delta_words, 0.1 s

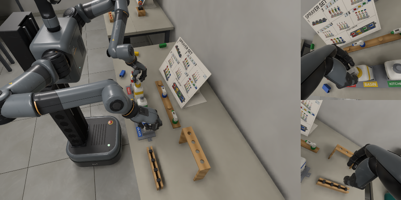R -11 636 402, 0 100 0, 100 0 7, 28, tips 16 24 123, 26 69 124, 6 69 124, -13 40 66. L -73 752 794, -20 97 -15, -75 -25 -62, 26, tips 17 -26 124, 26 -69 124, 6 -67 125, -13 -40 66. Base. Camera 1720, 0 76 65, 100 0 0

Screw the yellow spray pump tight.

R right 0 close 1t500500500i500500500m500500500r500500500 L down 3 tipaway 0 close 7t500496500i500503500m500505500r500500500 B500500500
